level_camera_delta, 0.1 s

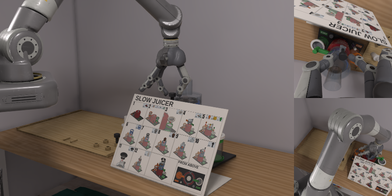R 93 313 1480, 2 100 5, -90 0 44, 32, tips 0 -29 176, 30 117 164, 0 26 178, -30 117 163. Base. Camera 595, 0 22 97, 100 2 0

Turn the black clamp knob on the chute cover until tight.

R500500500500500500494t500505500i500507494m500495500r500507494 B500500500
